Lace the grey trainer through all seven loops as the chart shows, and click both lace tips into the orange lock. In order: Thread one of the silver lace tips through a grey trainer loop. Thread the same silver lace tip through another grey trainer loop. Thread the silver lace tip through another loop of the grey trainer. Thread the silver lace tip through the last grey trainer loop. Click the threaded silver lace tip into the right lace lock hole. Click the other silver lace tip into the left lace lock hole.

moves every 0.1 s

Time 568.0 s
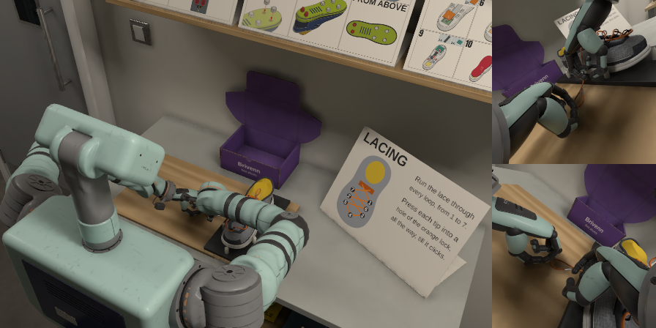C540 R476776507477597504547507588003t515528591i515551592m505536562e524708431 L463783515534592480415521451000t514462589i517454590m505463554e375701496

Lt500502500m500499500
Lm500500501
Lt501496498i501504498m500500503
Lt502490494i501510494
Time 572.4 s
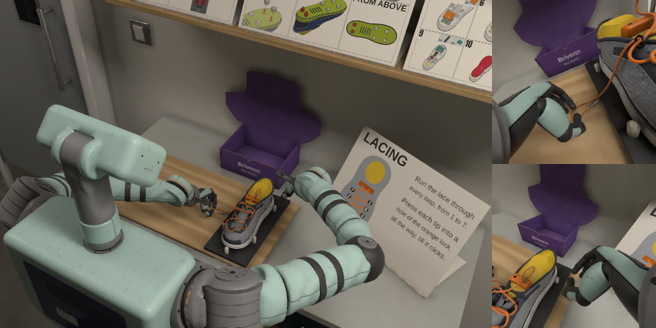C540 R528749505448584518547510588003t515528591i515551592m505536562e558698405 L475781517534594492477500403003t515472590i515449592m505463562e382726485

hold
hold
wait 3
R498499499
hold
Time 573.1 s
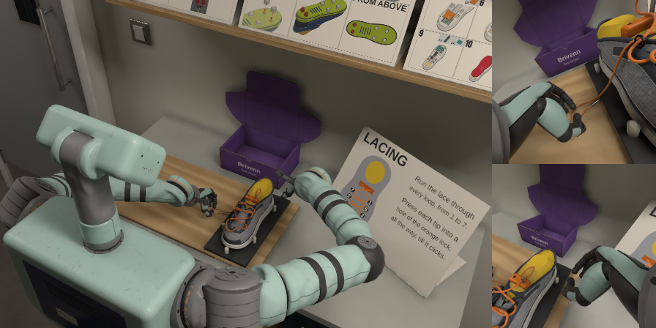C540 R528750505448584518547510588003t515528591i515551592m505536562e558698405 L475781517534594492476500403003t515472590i515449592m505463562e382726485

hold
L502502500500498500500
L506504500501496500500
L507505499501496500500
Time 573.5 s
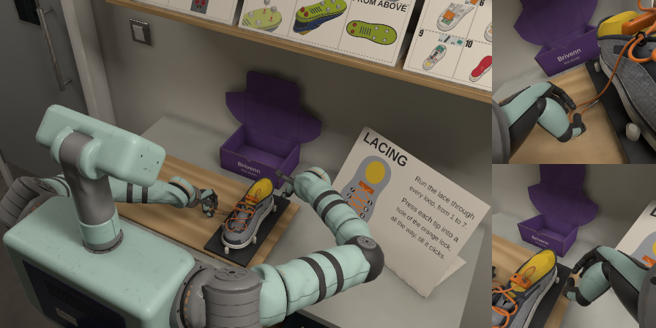C540 R528750505448584518547510588003t515528591i515551592m505536562e558698405 L476782517534594493479500402003t515472590i515449592m505463562e384727484

L507505499500497500500
L506504500
L505502500500499500500
L506501499
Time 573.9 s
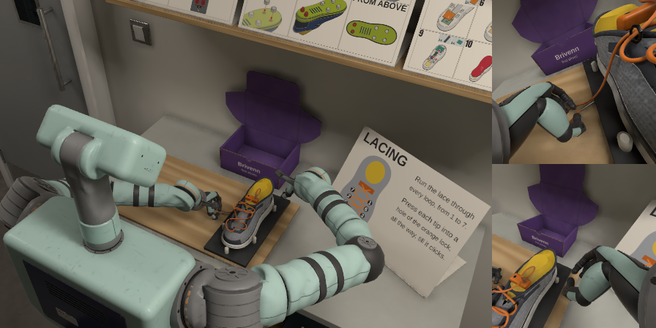C540 R528750505448584518547510588003t515528591i515551592m505536562e558698405 L479785517534594494482500402003t515472590i515449592m505463562e388729483

L507499499
L506499499
L506499498e508498502
L505499498
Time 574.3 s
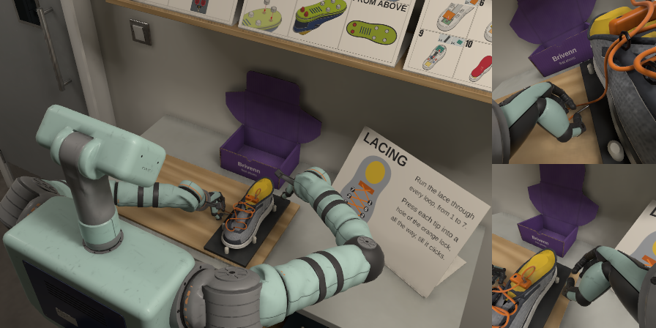C540 R528750505448584518547510588003t515528591i515551592m505536562e558698405 L481785517534594494483500402003t515472590i515449591m505463562e391729483

L503500499i499500501
L501500499
L500501499
hold
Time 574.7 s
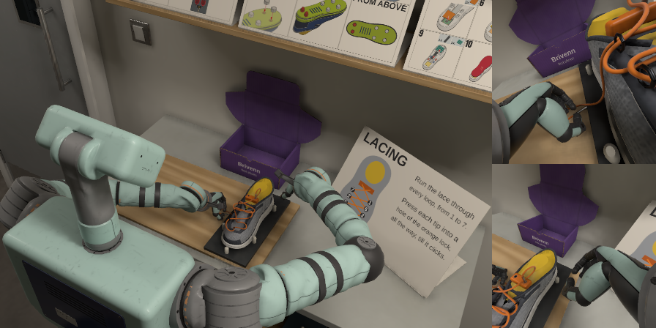C540 R528750505448584518547510588003t515528591i515551592m505536562e558698405 L483785517534594494483500402003t515472590i515450591m505463562e392729483

hold
Lt500498501i500502501
Lt500496501i501504501
Lt500496500i501504500
Lt500496500i499500500
Lt500496500i500499500
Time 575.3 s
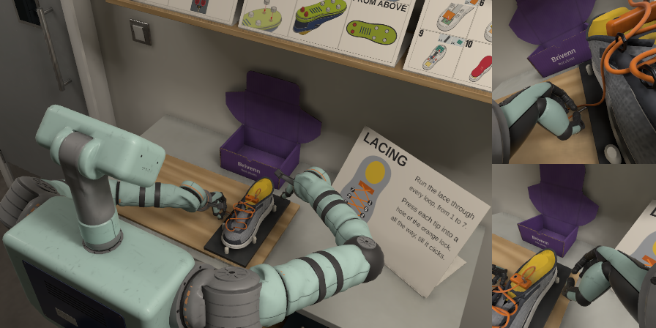C540 R528750505448584518547510588003t515528591i515551592m505536562e558698405 L483785517534594494483500402000t515468590i516452592m505463562e392729483

hold
Lt500497500
Lt500496500
Lt499496500
